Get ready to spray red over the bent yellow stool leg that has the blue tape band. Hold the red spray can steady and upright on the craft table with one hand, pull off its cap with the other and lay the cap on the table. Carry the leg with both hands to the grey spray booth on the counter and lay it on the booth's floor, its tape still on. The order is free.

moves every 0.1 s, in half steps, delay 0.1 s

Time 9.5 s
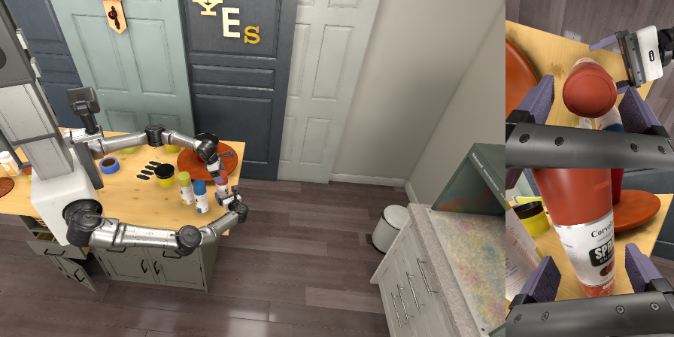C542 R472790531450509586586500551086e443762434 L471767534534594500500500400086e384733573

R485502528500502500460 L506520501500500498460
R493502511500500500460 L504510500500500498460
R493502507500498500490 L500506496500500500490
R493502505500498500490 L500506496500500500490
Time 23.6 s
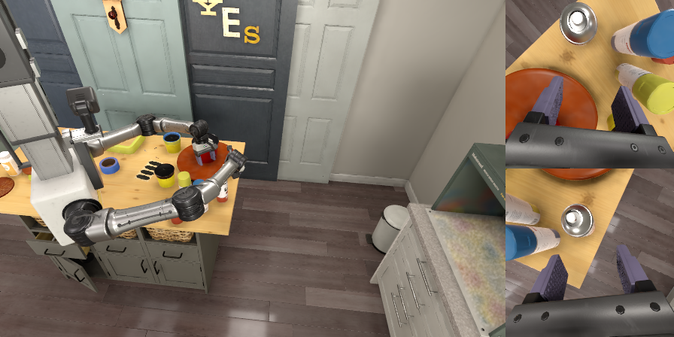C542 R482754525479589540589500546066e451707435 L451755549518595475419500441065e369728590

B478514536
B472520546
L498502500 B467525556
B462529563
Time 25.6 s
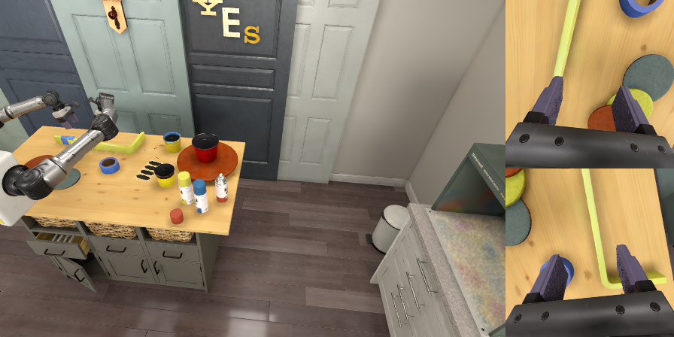C542 R282754633455589509521500598066e332707552 L243755625530595498494499400065e161728588

hold
hold
hold
hold
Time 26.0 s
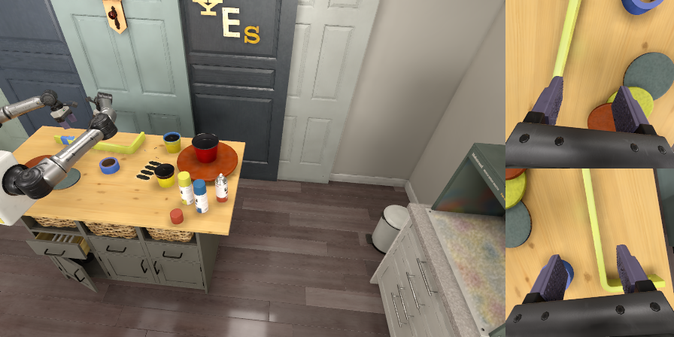C542 R281754634455589509521500598066e330707553 L242755625530595498494499400065e158728587

R506514499500500498500 L499512510500502500500
R514530500498500496500 L499528524500504500500
R524554499499500494500 L497550540500506498500
R532572500499498492500 L494568552500508498500
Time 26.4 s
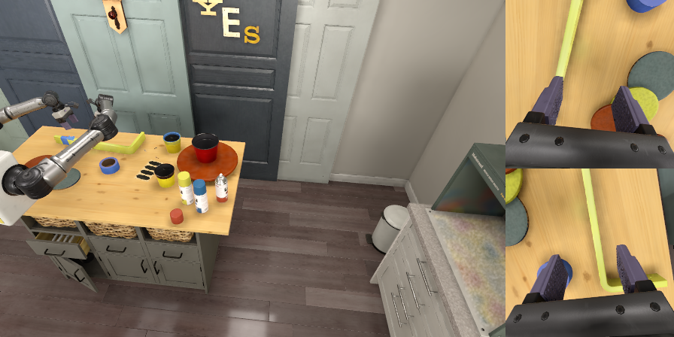C542 R283758634457590509520500598066e330708553 L242759628530595497492499400065e159729587

R536586500497498490500 L493580558500510498500
R532588500497500490500 L496582556500510498500
R524588499499500490500 L495586546500510498500
R518584498499500490500 L496586532500510498500
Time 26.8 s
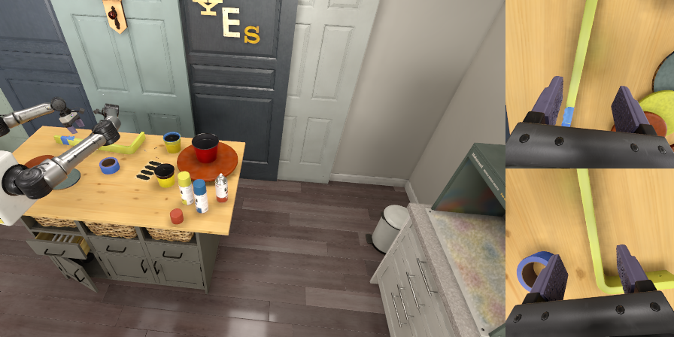C542 R289776634463593507520500598066e330716554 L240775640531595495486499401065e165735587

R510566499499500492500 L498572518
R506544501 L499550510502504500500
R502520500500500498500 L499522506
R502506500 L500508502
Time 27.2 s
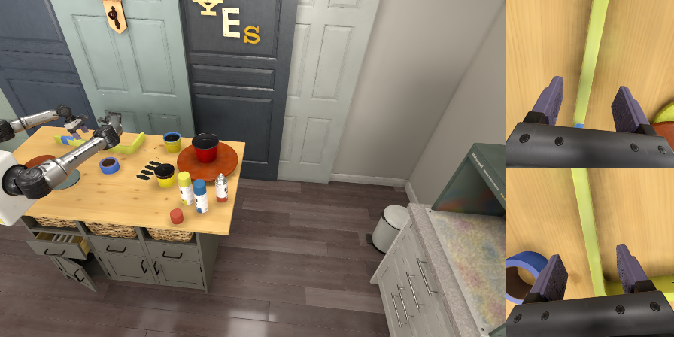C542 R291788633467594506519500598066e329723555 L240788643532595493481500402065e170742586

R500500500
hold
R500504500500500500480 L500502500500500500480
R500520500 L500520500
R500542500500498500500 L500542498
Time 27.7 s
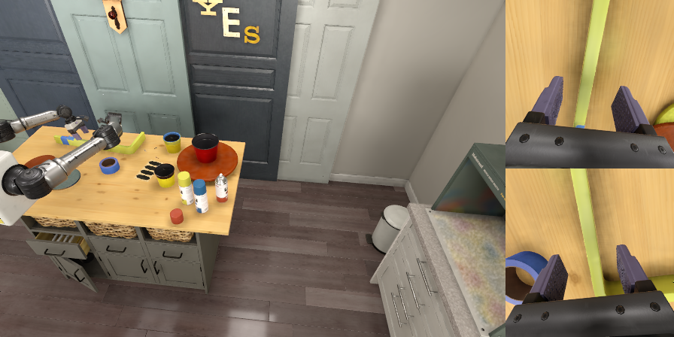C542 R292789633468594507520500598066e329724555 L240789644531595494481500402065e170742586

R500566498 L500566496
R500578498500500500460e479542508 L500578498
R500564500500500500460 L500564500500498498460
R500536502500500500462 L500538500500498498460
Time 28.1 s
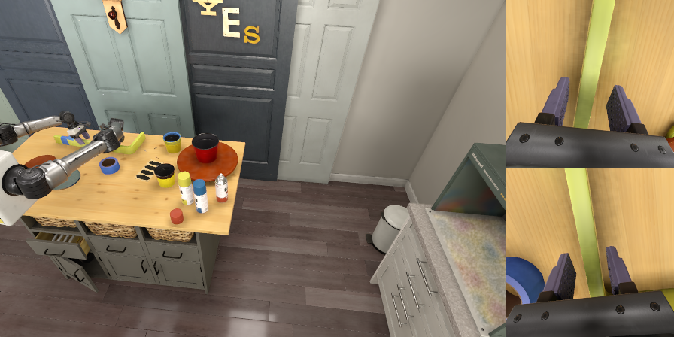C542 R292801633468594506519500598038e326731556 L240801643532595494481500402047e172748585

R500516502 L500514502500500500462
L500506500
hold
hold
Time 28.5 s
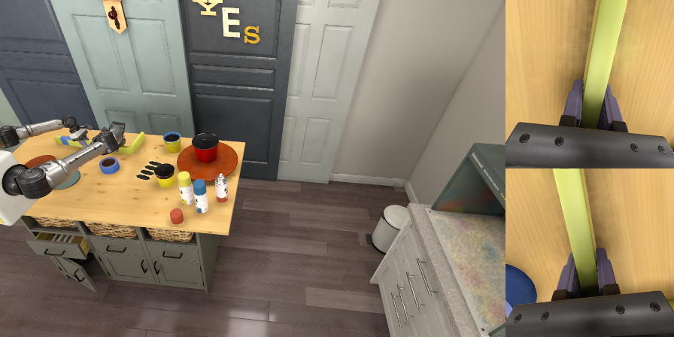C542 R292806634468594506519500598020e324734556 L240806644532594494481500402020e174750584

R498496496 L500492496
R497482494 L499480494
R495454491 L497452492
R495426491 L497424494
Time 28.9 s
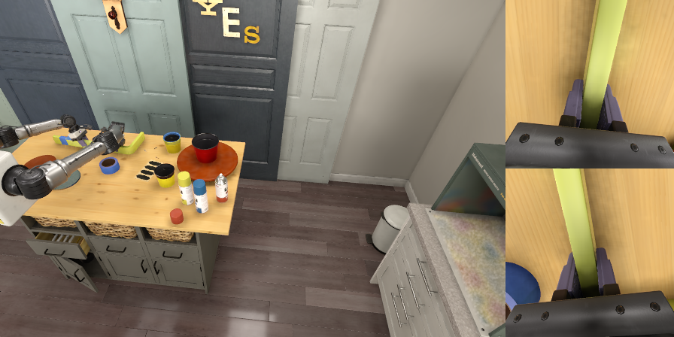C542 R291804632467594506519501598020e325733556 L240804642532595493481499402020e173750584

R493406487500500498500 L495402489
R490396479 L492394481
R485394470 L487392472500502500500
R482398464500500500500 L484394468
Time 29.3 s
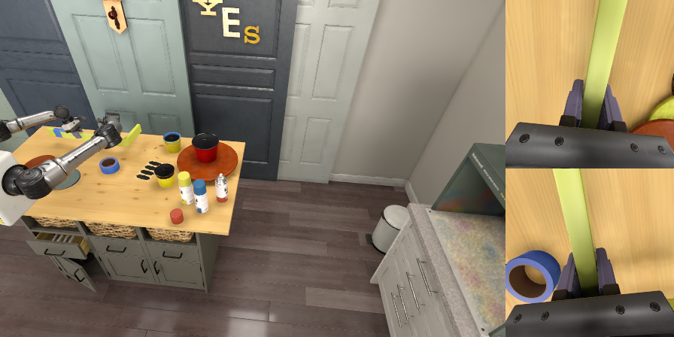C542 R290784629468595506520500598020e332720553 L238784639532594493481500402020e165742586

R477406453500500500500e531428473 L479402457
R474412443500500500500e530428469 L476410445
R469418434 L471416436500500500500
R468420430 L469418432
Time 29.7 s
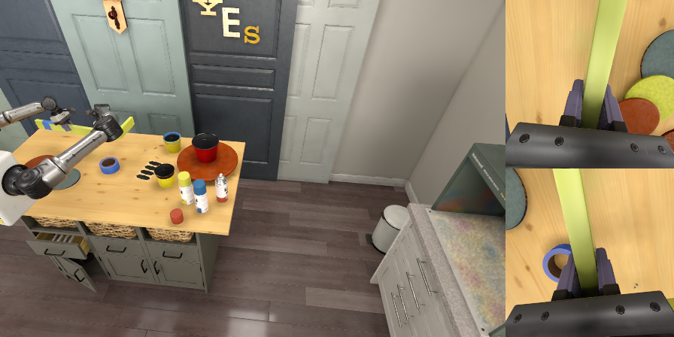C542 R285765618468595507521500598020e339705547 L233765629532595493479500402020e154734586

R467424432498500500500 L469422434500500500500
R471432440 L473430441
R477448453 L479446455500500500500
R485466470 L485462470
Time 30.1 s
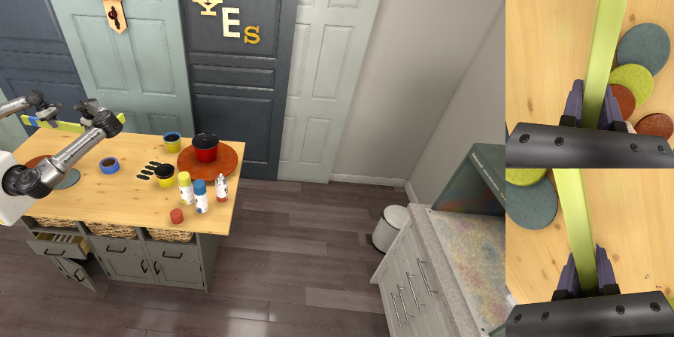C542 R279751606468595507522500598020e344693540 L228751617532595493479500402020e143728584

R492482485 L494480485
L498490496
R500500500500500500500
hold
hold
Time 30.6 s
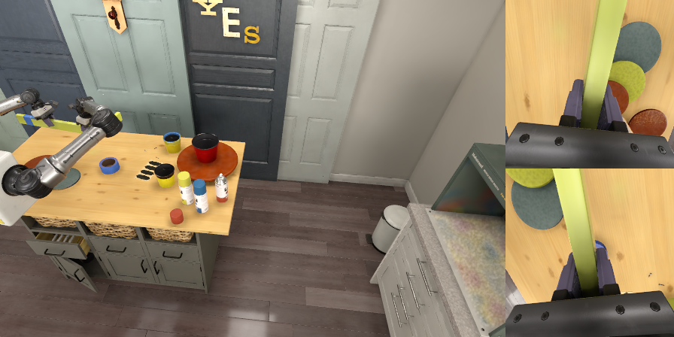C542 R277747602468595507522500598020e345690538 L226747613532595493479500402020e140726583

hold
hold
B500498499
B501494496
B502489493
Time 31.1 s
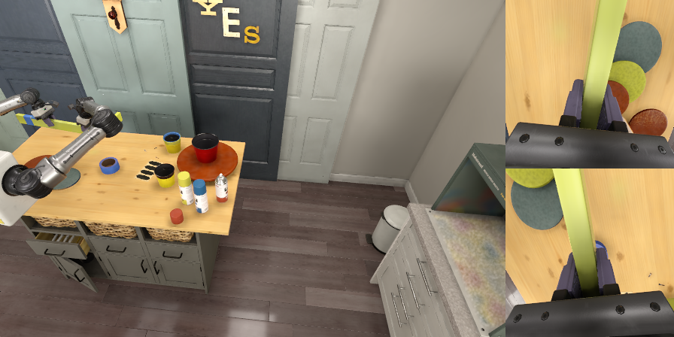C542 R278747601468594507522500598020e345691537 L226747613531595493478500402020e140726583

B502482489
R502498500 B502476485
B504470481
B506464478
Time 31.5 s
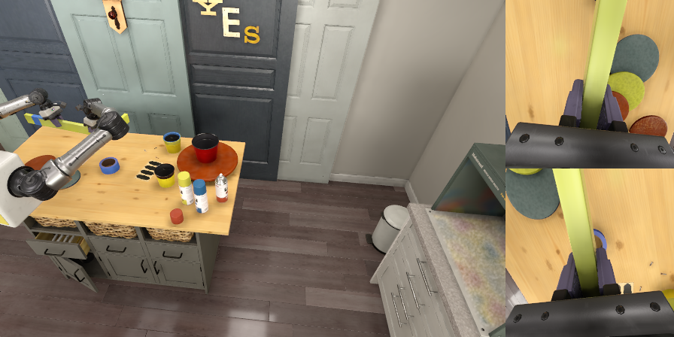C542 R290747599468594508525500597020e354691533 L239747612531595491475500403020e151726585

B507458475
B508453472
B510449469
B512445466
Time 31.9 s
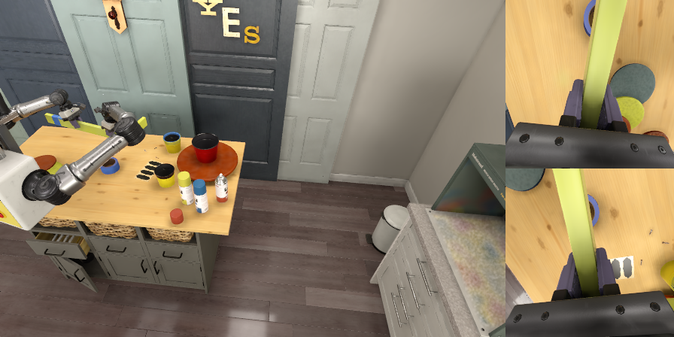C542 R318747592469594511533500594020e375691523 L268747610530595489468500405020e176726589

B514441464
B517437461
B520434460
B522433459
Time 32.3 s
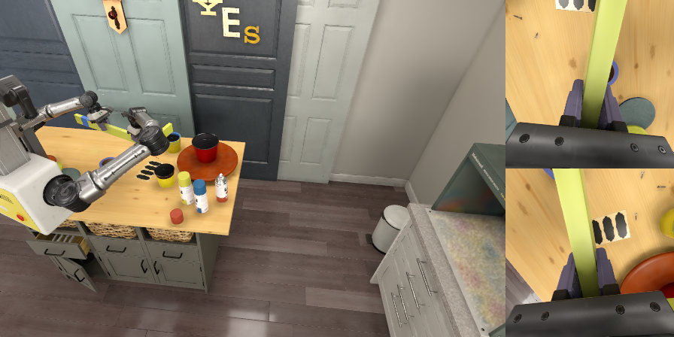C542 R357747582470594514543500590020e405691507 L310747605529595486457500410020e214726594

B525432458
B528431456
B530431456
B532431456
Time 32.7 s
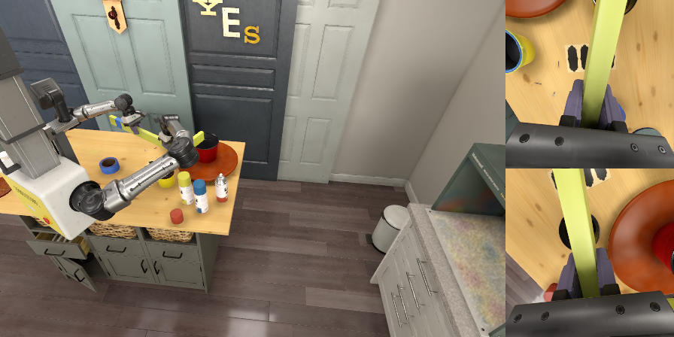C542 R402747569472594518554500584020e440691488 L357747597527595482446500416020e261726598

B534433456
B536435456
B538438458
B538442459
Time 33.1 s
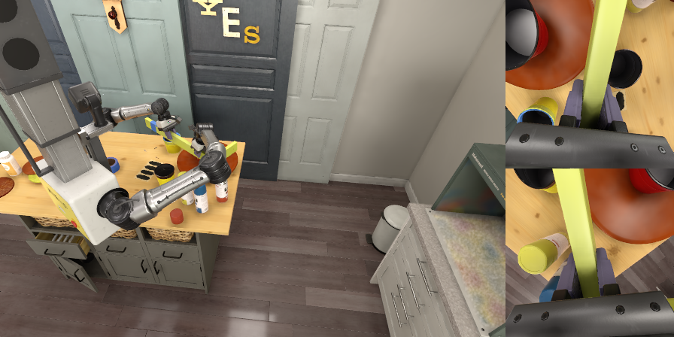C542 R441747555475594521563500578020e473691467 L400747588525595479437500422020e310726600

B538445461
B537449462
B536454465
B535459467
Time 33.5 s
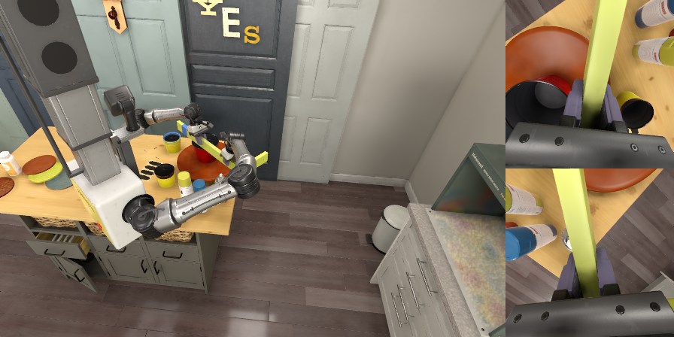C542 R484747538477594524573500569020e501691449 L447747576522595476428500431020e355726599

B533463470
B530467473
B526471476
B523476479
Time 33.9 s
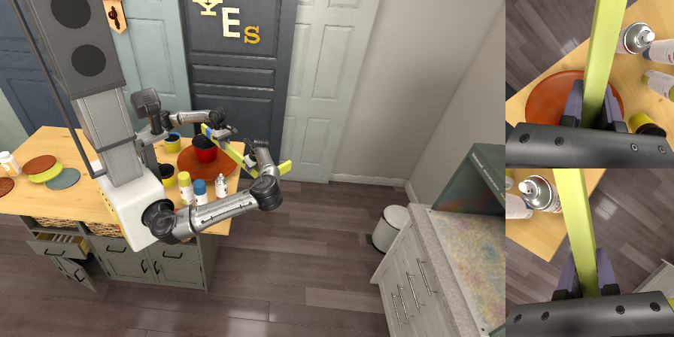C542 R510747526480595526578500562020e521691435 L477747567520595475422500437020e388726598

B520481483
B516486487
B511490491
B506494494
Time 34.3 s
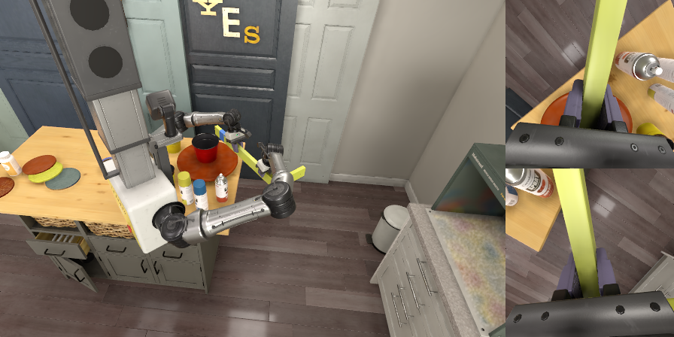C542 R524747520481595527581500559020e532691427 L493747562519595474419500441020e408726597

B503497497
B503497498
B507494495
B512490491
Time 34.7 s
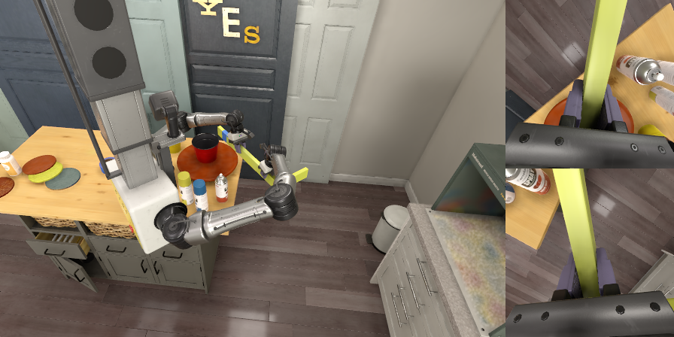C542 R527747518481594527582500558020e534691425 L496747561518595474419500442020e412726596

B517485486
B522481483
B527477479
B531474476
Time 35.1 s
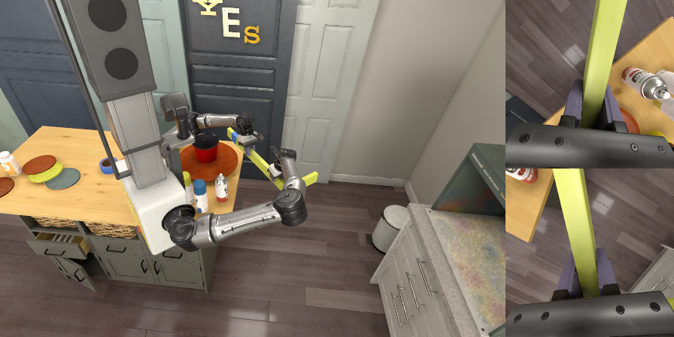C542 R537747513482594527584500555020e542691420 L508747557517595473417500445020e426726595

B536472473
B541469471
B545467468
B549466465
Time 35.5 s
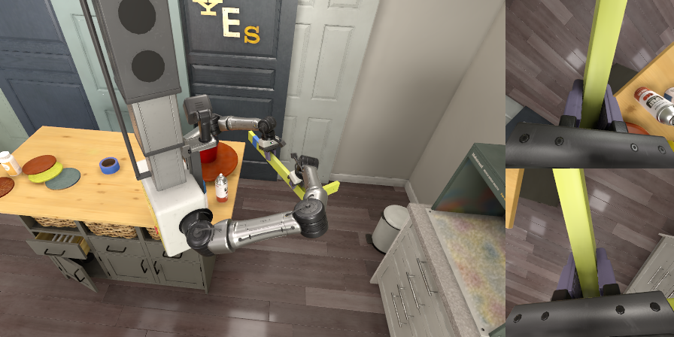C542 R563747500484594529588500547020e557691408 L538747546515595472412500452020e455726592

B553465463
B557464462
B560464461
B563465459
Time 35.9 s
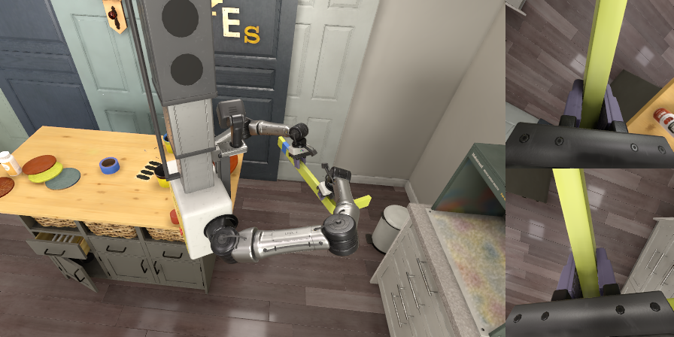C542 R595747483488594530593500537020e578691392 L575747531512595470407500462020e497726586

B566466458
B568468457
B569470457
B569472458
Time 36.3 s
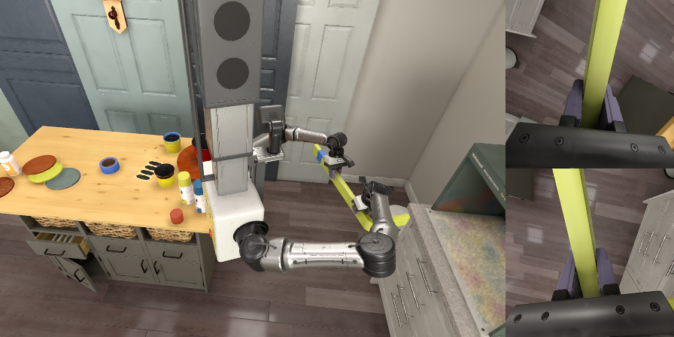C542 R629747463492594532597500526020e601691375 L616747514508595469403500474020e544726577

B569474459
B569477459
B568480460
B565483461
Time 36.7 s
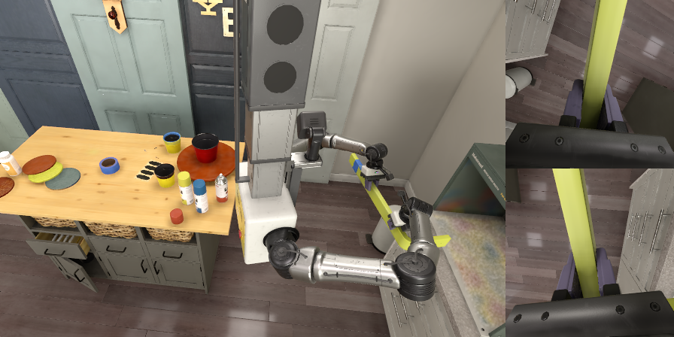C542 R657747445495594532599500515020e622691359 L649747497505595468401500485020e590726566

B562486463
B559488466
B555490468
B550492471
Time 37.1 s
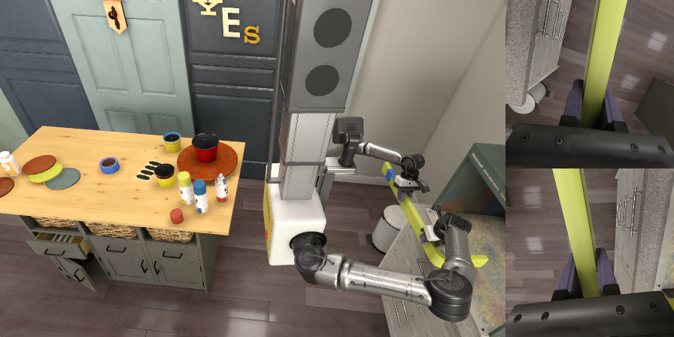C542 R684747428499594533600500504020e640691346 L681747480501595468400500496020e630726555

B545494473
B536496476
B518499480
B503500484
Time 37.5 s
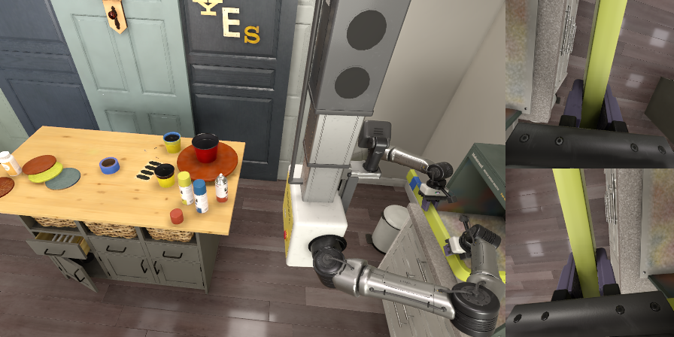C542 R703746414502594533600500495020e651691336 L705746466498595468400500504020e658726546

B498500487
B499500490
B500500494
hold
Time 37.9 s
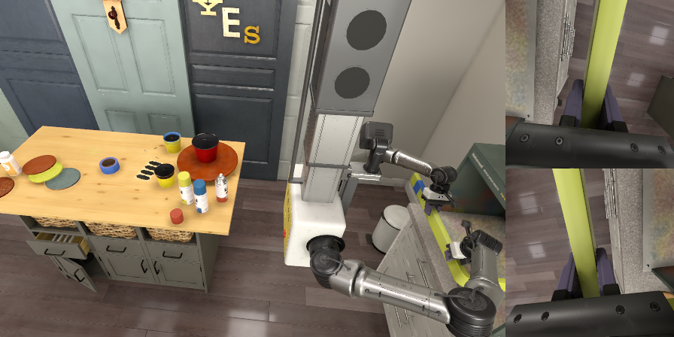C542 R701747409503594533600500492020e647691333 L705747461497595468400500508020e663726542

hold
hold
hold
hold
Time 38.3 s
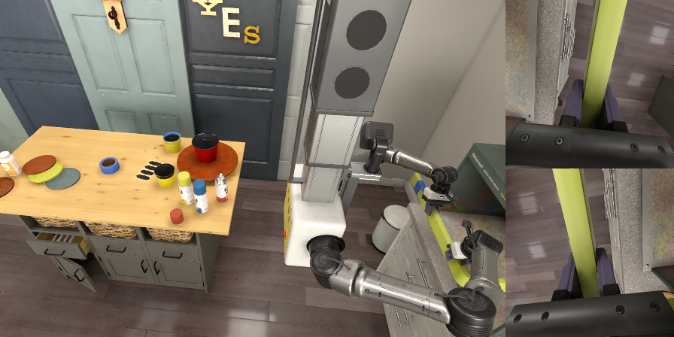C542 R701747409503594533600500492020e647691333 L705747461497595468400500508020e664726542

hold
R500500500 L500500500500500500500
R500508500e500510500 L500508500e500508500
R500524500e500524500 L500522500e500524500
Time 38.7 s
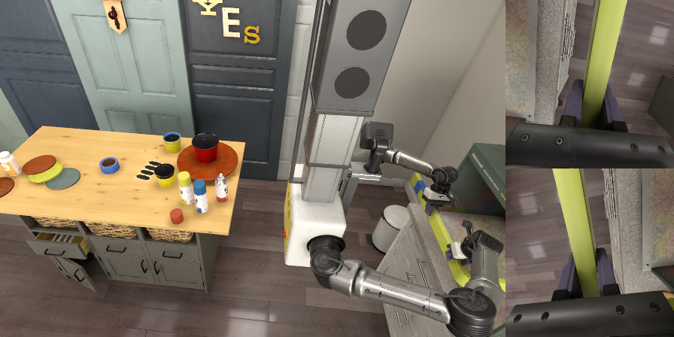C542 R701747409503594533600500492020e647691333 L705747461497595468400500508020e664726542

R500540500e500538500 L500538500e500538500
R500550500e502546500 L500550500e500546500
R502550500e502546500 L502550500e500546502
R502540500e500540500 L502540500e500542500
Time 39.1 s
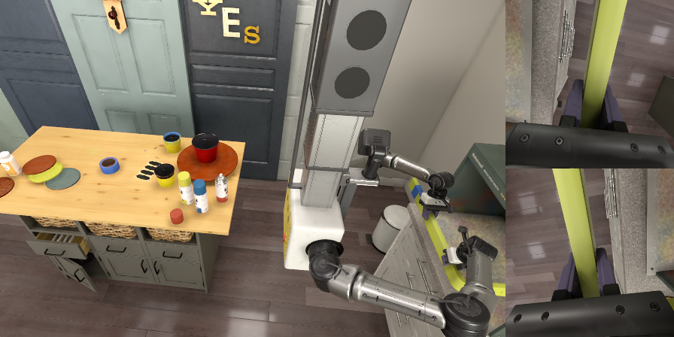C542 R701756409502594533600500492020e647698333 L705756461497595468400499508020e664733542

R502536500e498538500 L502536500e500538500
R500540500e498540500 L500540500e500542500
R500542500e500542500 L500542500e500544500
R500536500e500538500 L500536500e500538500
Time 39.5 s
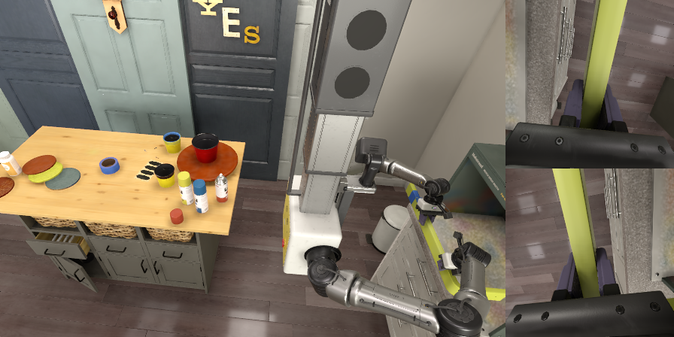C542 R701764409503594533600500492020e647707333 L705764461497595468400499508020e664742542

R502526498e498532500 L502524500e502530498
Re498518502 L502510500e502518498
hold
hold
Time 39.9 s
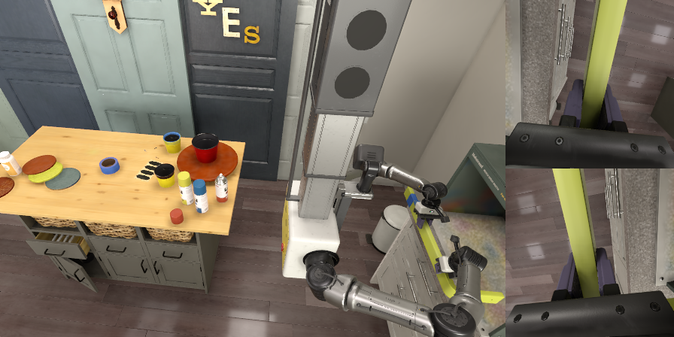C542 R701770409502594533600500492020e647714333 L705770461497595468400499508020e664749542

hold
hold
R512508497 L514508500
R529518495 L530518497
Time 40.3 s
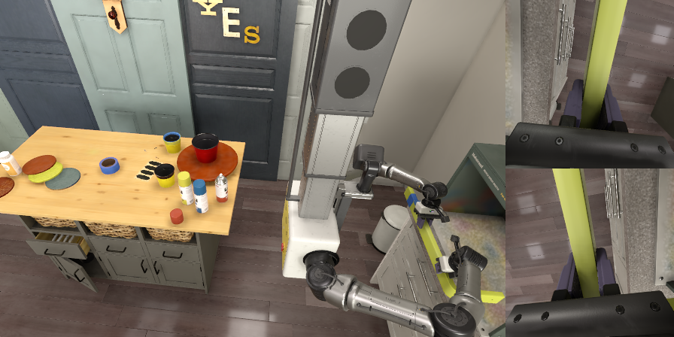C542 R701770409502594533600500492020e647714333 L705770461497595468400499508020e664749542

R551532492 L553532494
R570542490 L571542492
R580552489500502498500 L582550489500502498500
R584554489 L586552490
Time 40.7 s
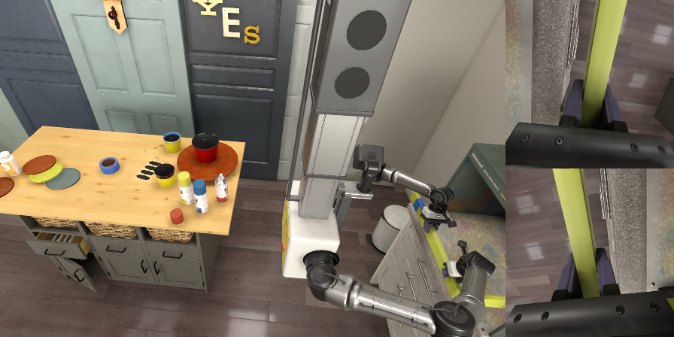C542 R710776408502595533600501491020e651719337 L715776460496595468400499508020e666752536

R584554487 L588554488
R584556489 L588556490
R584558491 L585558492
R579560493 L581558493500500500500
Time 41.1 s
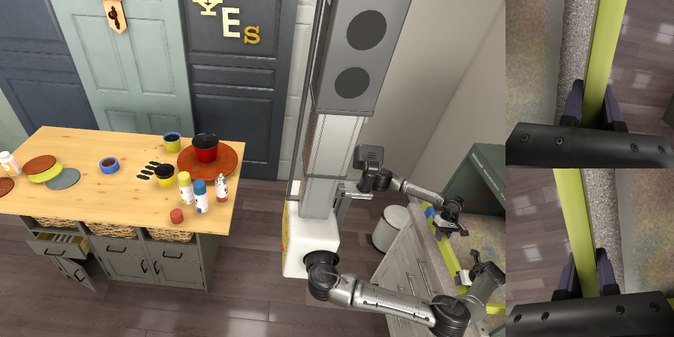C542 R730789405503594533600501490020e659731347 L735790457496595468400499510020e671755523

R569558494498500498500 L569558494
R557554496498500498500 L555554496
R534544498 L534544500
R516534500 L516532500
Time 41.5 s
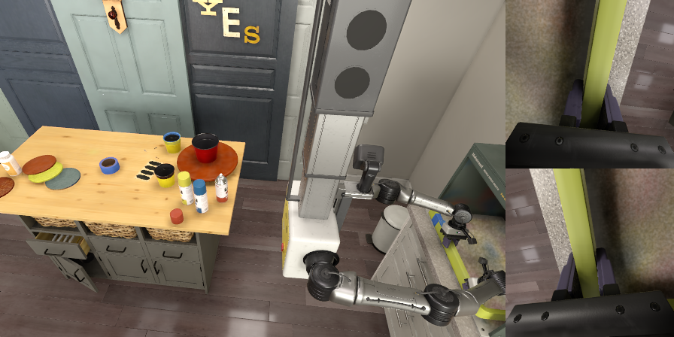C542 R742800404502594533600501490020e665744362 L747800456496594467400499510020e674757504

R506522499 L506520501
R504514500498500498528 L502514500500500498528
R502508500 L502506500502500500500
hold
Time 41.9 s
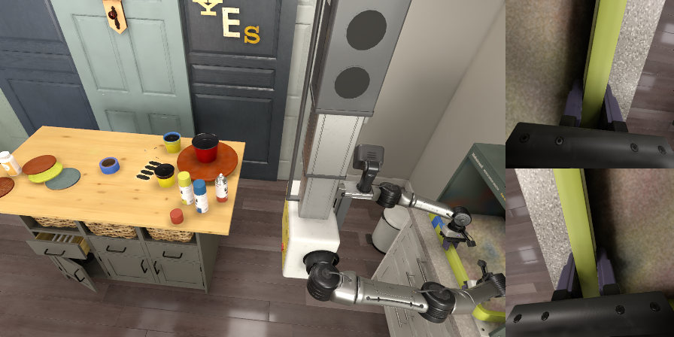C542 R744805404504594533600500490020e665748366 L749805456497594467400500510020e674758499

hold
hold
hold
hold
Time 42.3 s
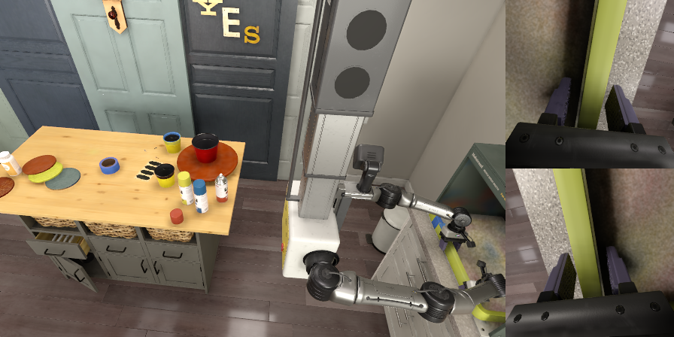C542 R744806404503594533600500490042e665749367 L749806456497595468400500510047e674758498

hold
R500500500
R508498499500500496500 L506498501498500496500
R516498500499500490500 L516498500499500490500
R526496499498500482500 L528496497498500482500
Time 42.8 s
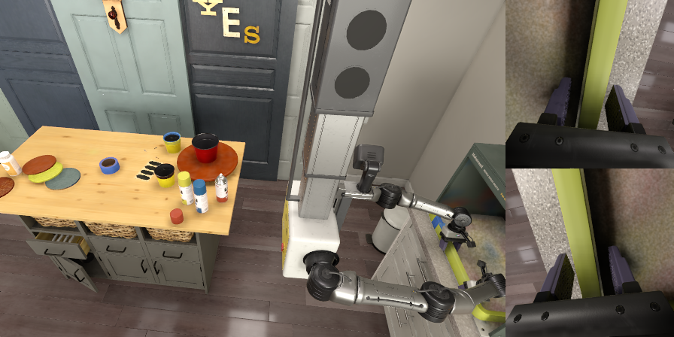C542 R745806404504594533600499490048e665749367 L750806456498595468401501510048e674758498

R535494496497500475500 L535494494497500475500
R541492495497500472500 L539492496497500472500
R543490495497500472500 L543490497497500470500
R541486497497500472500 L543488497497500472500
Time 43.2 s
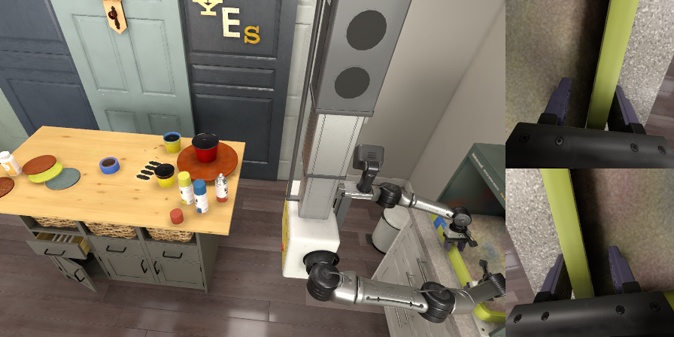C542 R751805403520593531598483490048e665748366 L756805456513593466402517510048e674758499

R539484496497500472500 L539486496497500473500
R531488495499500478500 L531488495497500477500
R522492499500500484500 L523492497498500484500
R510496499499500492500 L512496499
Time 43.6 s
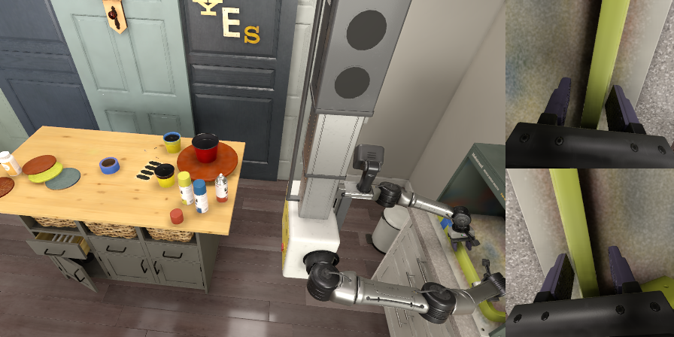C542 R758803403535589529593466491048e665747365 L763803455528589465406534510048e674758500

hold
hold
hold
R494488501e499482490 L494486501
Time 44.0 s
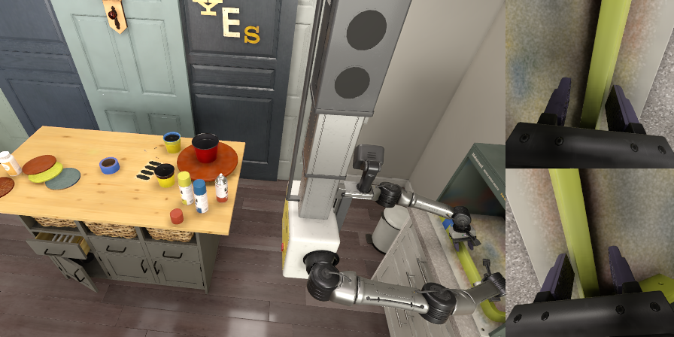C542 R760802402540587529592461491048e665747365 L766802455533587464408538509048e674758500

R486472502500500500540e497466477 L486470502500500500540
R472452503500500500540e487446454 L471452505500500498540
R455442505500500500540e480432441 L453444505500500500540
R433448504500500500540 L431450506500500500540
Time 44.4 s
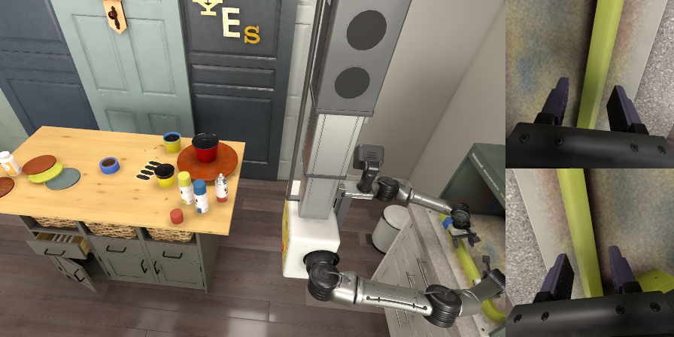C542 R756795403540587529591461491053e664741360 L761795455534587464409539509056e674756507

R415462508500500502536 L413464506500500502533
R404478509 L406478509
R408486510 L408486510
R431492506 L429492508500500500500
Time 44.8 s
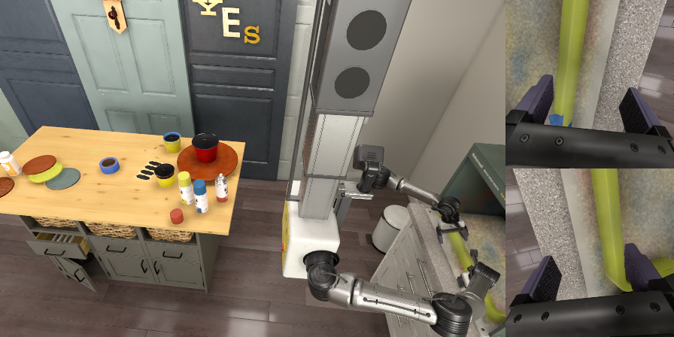C542 R741788404540587529592461491085e658726346 L746788457534587464408539509088e670755527

R453494505 L453496505
R478498501 L478500501
hold
hold
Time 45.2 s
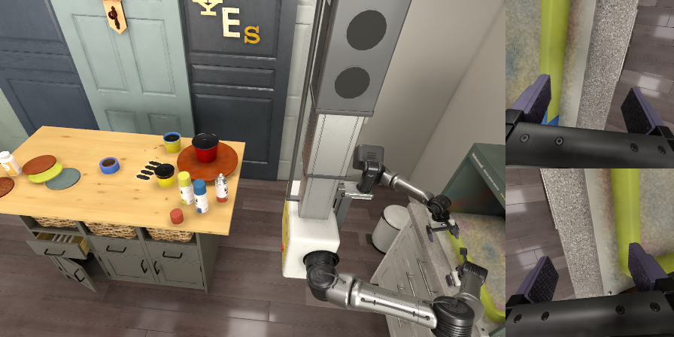C542 R730786405540587529592461491094e654720341 L735786458534587465408539509094e666755536

hold
hold
hold
hold
